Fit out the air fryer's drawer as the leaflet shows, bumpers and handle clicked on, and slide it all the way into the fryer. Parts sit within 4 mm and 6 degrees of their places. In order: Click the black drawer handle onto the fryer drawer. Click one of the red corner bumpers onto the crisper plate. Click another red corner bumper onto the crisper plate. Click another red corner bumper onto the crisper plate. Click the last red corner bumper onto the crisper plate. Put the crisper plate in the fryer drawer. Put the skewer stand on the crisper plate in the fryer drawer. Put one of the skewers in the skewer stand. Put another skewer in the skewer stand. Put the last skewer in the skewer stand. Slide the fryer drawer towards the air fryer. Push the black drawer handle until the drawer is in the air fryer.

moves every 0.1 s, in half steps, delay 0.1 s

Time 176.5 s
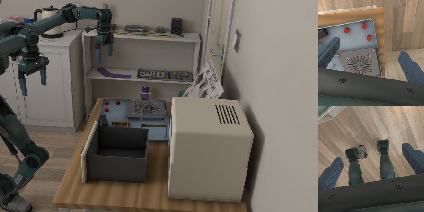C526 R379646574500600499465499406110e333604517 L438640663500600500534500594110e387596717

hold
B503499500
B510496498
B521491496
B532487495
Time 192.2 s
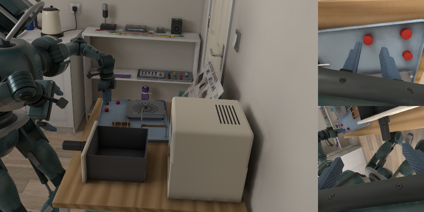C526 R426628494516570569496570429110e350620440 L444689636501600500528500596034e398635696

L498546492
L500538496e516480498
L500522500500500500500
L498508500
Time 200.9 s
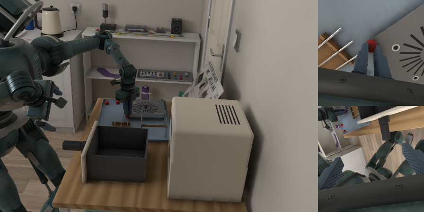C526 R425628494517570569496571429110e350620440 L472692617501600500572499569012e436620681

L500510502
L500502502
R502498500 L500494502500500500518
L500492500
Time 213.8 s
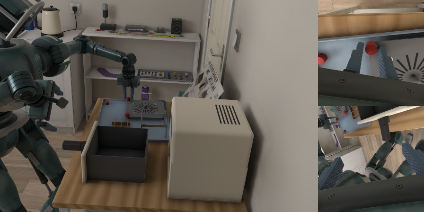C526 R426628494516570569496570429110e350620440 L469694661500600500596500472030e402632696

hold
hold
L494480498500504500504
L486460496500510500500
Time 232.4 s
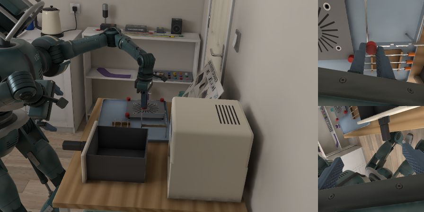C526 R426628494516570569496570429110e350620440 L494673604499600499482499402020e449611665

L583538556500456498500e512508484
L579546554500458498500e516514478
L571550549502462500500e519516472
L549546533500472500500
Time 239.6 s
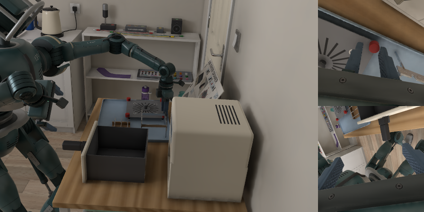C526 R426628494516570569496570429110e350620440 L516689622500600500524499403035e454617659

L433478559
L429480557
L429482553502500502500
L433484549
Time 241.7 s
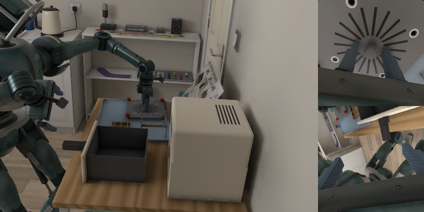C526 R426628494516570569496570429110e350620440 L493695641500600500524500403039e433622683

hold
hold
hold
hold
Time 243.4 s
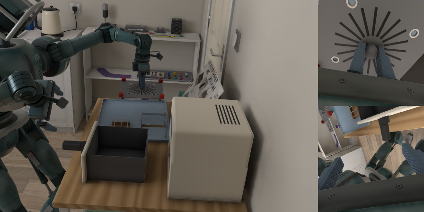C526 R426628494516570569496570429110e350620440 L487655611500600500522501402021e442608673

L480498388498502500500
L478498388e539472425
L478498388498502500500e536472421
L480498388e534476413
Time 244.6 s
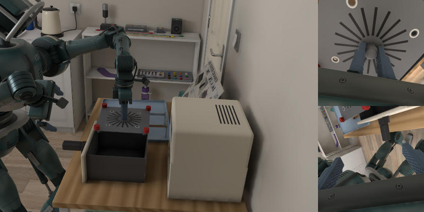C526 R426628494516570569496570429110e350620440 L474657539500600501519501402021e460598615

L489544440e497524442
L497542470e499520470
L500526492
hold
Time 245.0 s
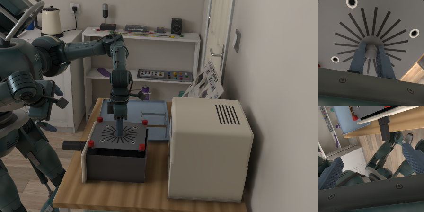C526 R426628494516570569496570429110e350620440 L472666528500600500518500402021e459602602

hold
hold
L500510498
L498520494
L498526494
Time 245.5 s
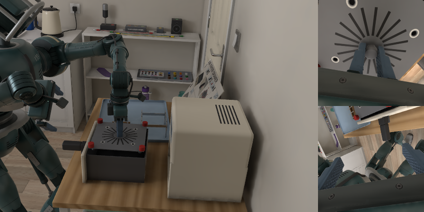C526 R426628494516570569496570429110e350620440 L472667528500600500518500402021e459603602

L500524496
L500524500
L500520500
L500510500
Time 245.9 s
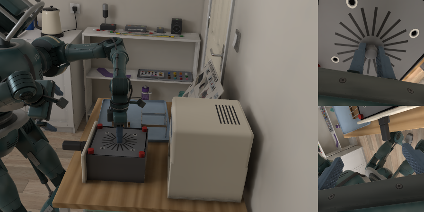C526 R426628494516570569496570429110e350620440 L472673527500600500518500402021e460607600

hold
hold
L498520500
L498544500
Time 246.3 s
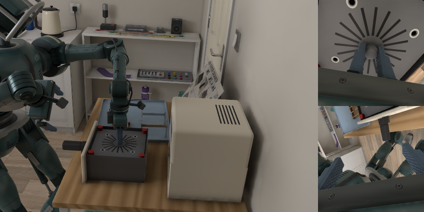C526 R426628494516570569496570429110e350620440 L472674527500600500518500402021e460607600

L500560500e502524492
L502560500
L500556500
L500548502
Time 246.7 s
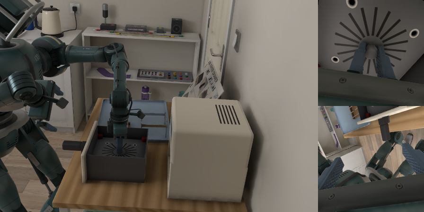C526 R426628494516570569496570429110e350620440 L472686527500600500518500402021e460613599

L500534500
L498522500500500500523
L500510500
hold
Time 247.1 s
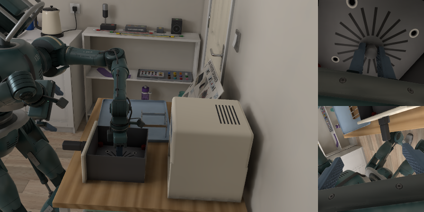C526 R426628494516570569496570429110e350620440 L472694527500600500518500402026e461617598

hold
hold
hold
L500472500
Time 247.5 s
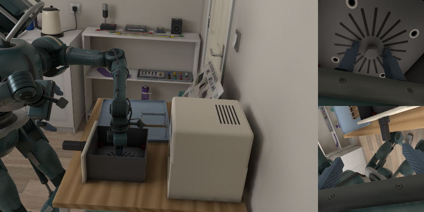C526 R426628494516570569496570429110e350620440 L472694527500600500518500402044e461618598

L500440502500500500486e498462508
L502410506
L508402516
L521416544500502500500
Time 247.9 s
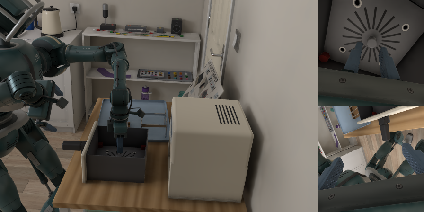C526 R426628494516570569496571429110e350620440 L472680528500600500518499402030e460611600

L535442575500504500500e509470570
L544470593500506500500e508480584
L546488599502506500500e504490586
L548498603502506500500e500498586
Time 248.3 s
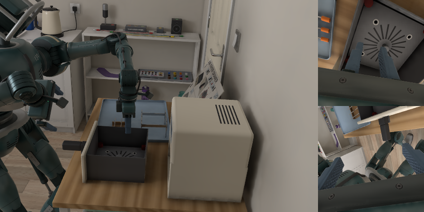C526 R426627494516570569496570429110e350620440 L479670544500600499514499401030e462604614

L548500605
L548500603500504500500
L548500603500506500500
L548502603502506500500e485506572
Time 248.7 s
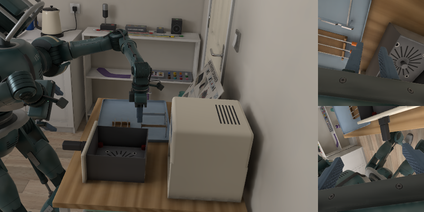C526 R426628494516570569496571429110e350620440 L490669566500600499511499401030e461605633

L548502603502504500500e483506566
L548500603502506500500e481508562
L546502603502506500500e481510556
L546508601500504500500e481510550
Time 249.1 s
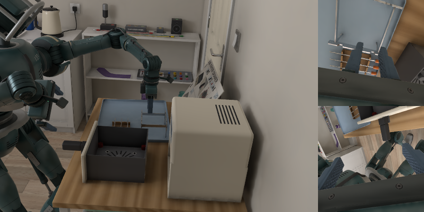C526 R426628494516570569496570429110e350620440 L500670588500600500506500400030e458607648

L542516595500504500500
L533526569
L519532540
L508524516
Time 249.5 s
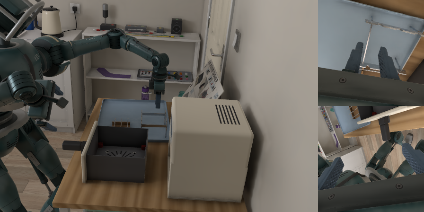C526 R426628494516570569496570429110e350620440 L508674605500600500504500400030e454610656

L502508504
hold
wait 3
L500500498
hold
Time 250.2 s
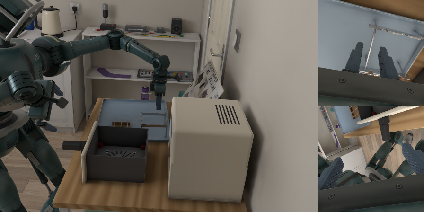C526 R426628494516570569496570429110e350620440 L509676606500600500504500400030e454612657

hold
hold
L484512498
L472526497
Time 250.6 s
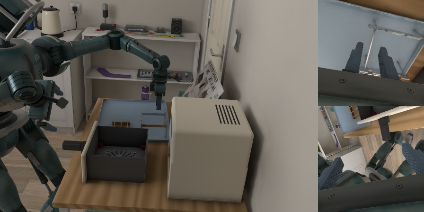C526 R426628494516570569496570429110e350620440 L508676606500600500504500400030e454612657

L472536497
L482540498500502500500
L490540498
L498534500
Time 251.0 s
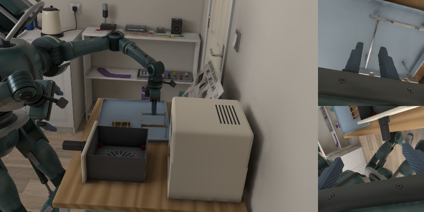C526 R426628494516570569496570429110e350620440 L503684605500600500503500400030e453614659

L500518502
L500506500
hold
L500500500500500500470
hold
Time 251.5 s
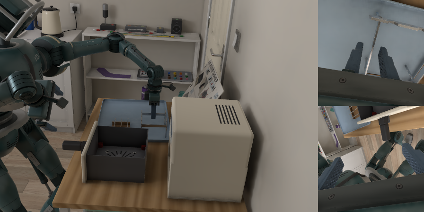C526 R426628494516570569496570429110e350620440 L503687605500600500503500400030e453616659

hold
hold
hold
hold
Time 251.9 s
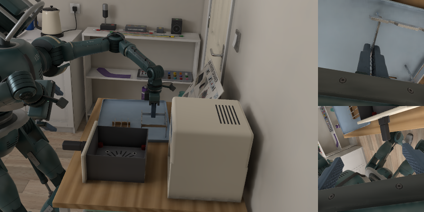C526 R426628494516570569496570429110e350620440 L503687605500600500503500400003e453616659

hold
hold
L498472496
L496440490e496472500
L487416470
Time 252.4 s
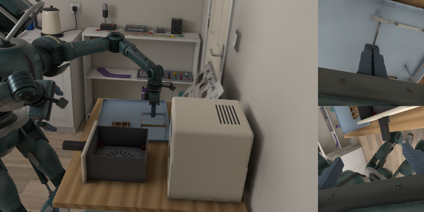C526 R426628494516570569496570429110e350620440 L503686605500600500503500400002e453615659

L477408452500502500500
L471408439
L469414435500502500500
L463428423e511462458
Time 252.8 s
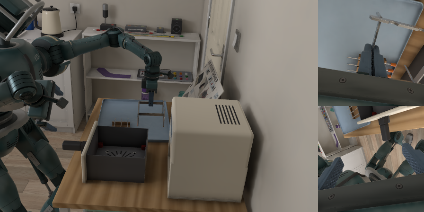C526 R426628494516570569496570429110e350620440 L499667596500600500502500400002e454608656

L458444411498504500500e513462448
L454466405e515472440
L452484399e517480432
L450496397498502502500e515482426
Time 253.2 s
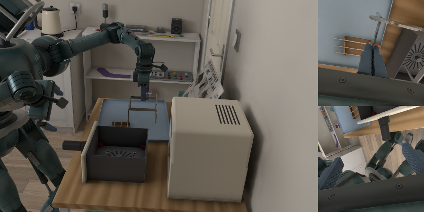C526 R426628494516570569496570429110e350620440 L490655578501600500500500400002e456601646

L450502397498504502500
L450508399
L452516401500502500500
L460536413500502500500e505506424
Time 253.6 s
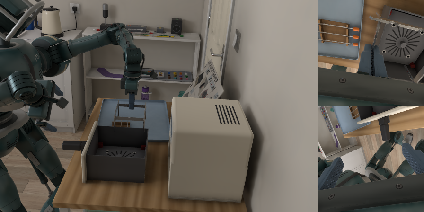C526 R426628494516570569496570429110e350620440 L479655557500600500499500400002e459598629

L467558431e505516440
L481576460e509532464
L492584484e510538482
L498576496e508532494
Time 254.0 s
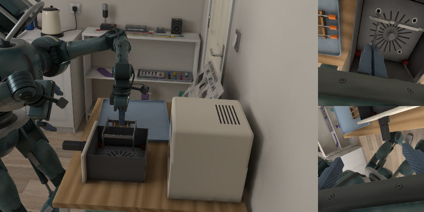C526 R426627494516570569496570429110e350620440 L472666542500600501498501400002e461602615

L498558500
L500532500
hold
hold
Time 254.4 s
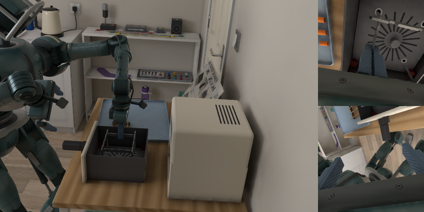C526 R426628494516570569496570429110e350620440 L472679541500600500498500400002e462607614

hold
hold
hold
L502498502
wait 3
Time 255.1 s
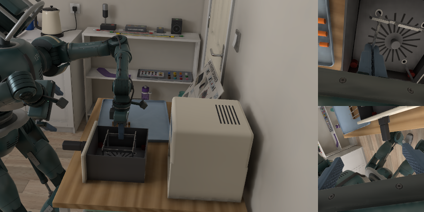C526 R426628494516570569496570429110e350620440 L472679542500600500498500400002e462607614

L498512496
L496524492
L496528492
L498524496
L500520500
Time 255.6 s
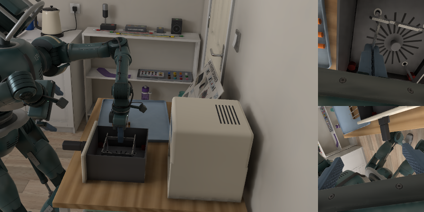C526 R426628494516570569496570429110e350620440 L471683541500600501498501400002e463610613

L500520500
L500512500
hold
hold
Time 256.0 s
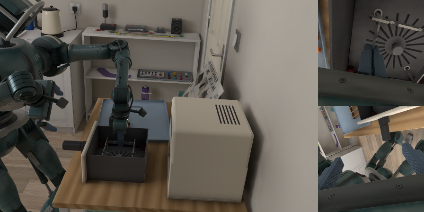C526 R426628494516570569496570429110e350620440 L472687541500600500498500400002e463612612

L500498500500500500522
hold
hold
hold
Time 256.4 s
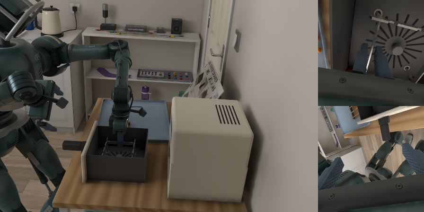C526 R426628494516570569496570429110e350620440 L472687541500600501498501400018e463612612

hold
hold
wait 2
L500476500
L500448502498498500496e496470508
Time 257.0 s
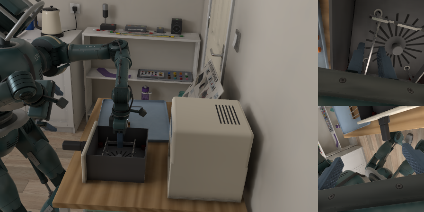C526 R426628494516570569496570429110e350620440 L471687541500600501498501400024e463612612

L500430508498482500500e494460516
L498430520500464500500e492456524
L495446536500450500500
L495466552500440500500
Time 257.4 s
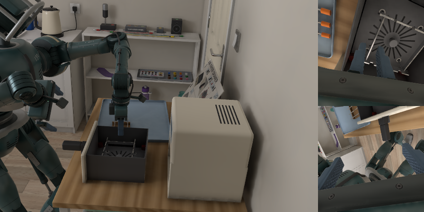C526 R426628494516570569496570429110e350620440 L471672543500600500515499401020e462604616

L495484564500436502500
L493496570500436502500e491484566
L493500574502436500500
L493500574502434500500
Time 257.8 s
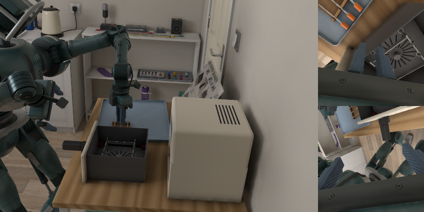C526 R426627494516570569496571429110e350620440 L470670557500600499559499419020e460600629

L493504572500434500500
L493510566500434500500e483500562
L495524556500436502500e485502548
L495540542500436502500
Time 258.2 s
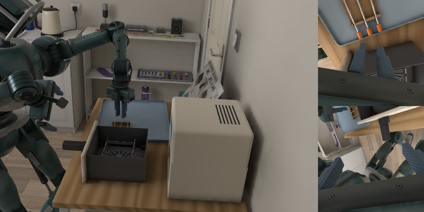C526 R426628494516570569496571429110e350620440 L468671572501600499590499456020e457599644

L497554530500434500500
L498560518500438500500
L500554510502458500500
L500542504502480500500
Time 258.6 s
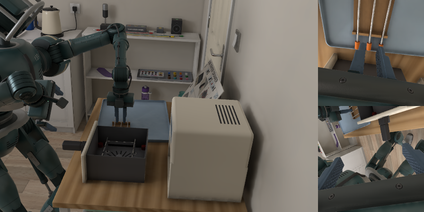C526 R426628494516570569496570429110e350620440 L467682578500600499600500500020e456603649

L500524502500494500500
hold
hold
hold
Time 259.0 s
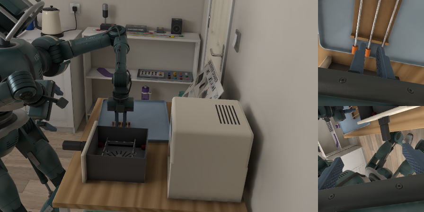C526 R426628494516570569496570429110e350620440 L467687578500600500600500505020e457605648

L500512484e506496480
L501524470
L499534464
L499538468
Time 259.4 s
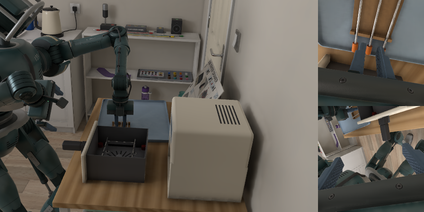C526 R426628494516570569496570429110e350620440 L467690574500600500600500505020e458605644

L500538482
L500532494
L500518500
L500506500
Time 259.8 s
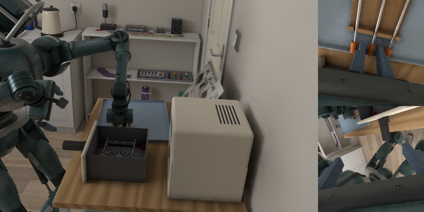C526 R426628494516570569496570429110e350620440 L467697571500600500600500505020e461609638

hold
L500500500500498500480
hold
hold
hold
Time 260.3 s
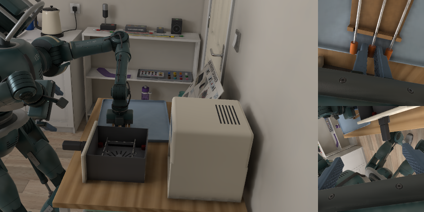C526 R426628494516570569496570429110e350620440 L467698571500600500600500505012e461609638

hold
hold
L500470498
L498442496500506500500e492470510
L498422492500528500500e490464508
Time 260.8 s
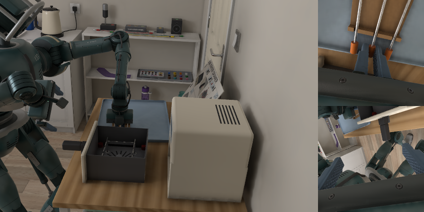C526 R426628494516570569496570429110e350620440 L467695571500600500600500505010e461608639

L496416486500552500500e490466506
L492412478500566500500e490466496
L489414466500570500500
L483430444500570500500
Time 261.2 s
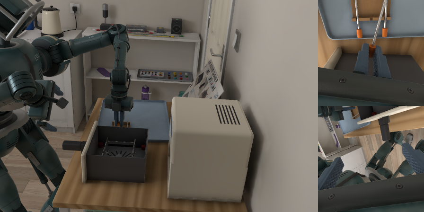C526 R426628494516570569496570429110e350620440 L466678568500600499596499473010e458601640

L477454424500568500500
L472478407502568500500e510492412
L470494397500570500500e506498398
L466500391498570500500
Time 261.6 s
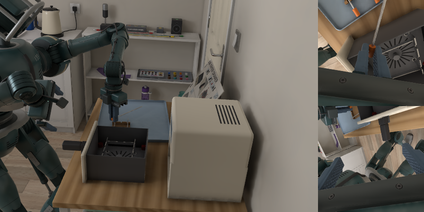C526 R426628494516570569496570429110e350620440 L462667553500600500571500430010e459597627

L466500391498568500500
L470502399498568498500
L474508409498566498500e486516412
L477524426498554500500
